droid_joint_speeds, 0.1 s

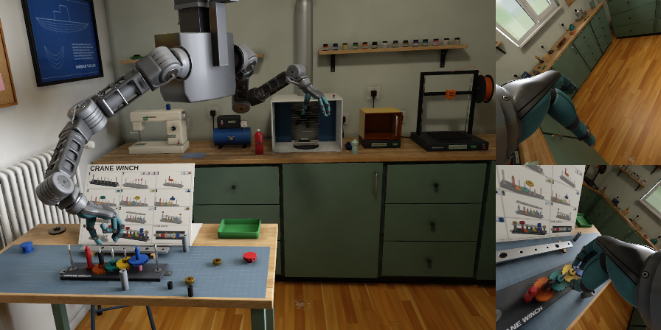R joints -44 49 38 66 104 -87 -120, 150 -651 129, 0 5 -100, 42 91 4, 30, tips 15 25 124, 24 70 125, 6 70 125, -10 41 64. L joints -39 28 50 144 56 -82 -1, 302 438 353, 0 0 -100, -100 0 0, 96, tips 15 12 123, 21 -106 124, 4 -106 125, -13 -107 122. Torso joints 568. Base. Camera 1159 -1285 660, -57 77 -28, 81 58 -5

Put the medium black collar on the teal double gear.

[0.38, 0.00, -0.26, 0.19, -0.10, 0.48, 0.82, 0.69, 0.000, 0.000, 0.000, 0.000, 0.000, 0.000, 0.000, 0.000, 0.000, 0.000, 0.000, 0.000, 0.00, 0.01, 0.01, 0.00, 0.01, -0.01, 0.00, 0.00, 0.000, 0.000, 0.000, 0.000, 0.000, 0.000, 0.000, 0.000, 0.000, 0.000, 0.000, 0.000, -0.003, 0.000, 0.000, 0.00]
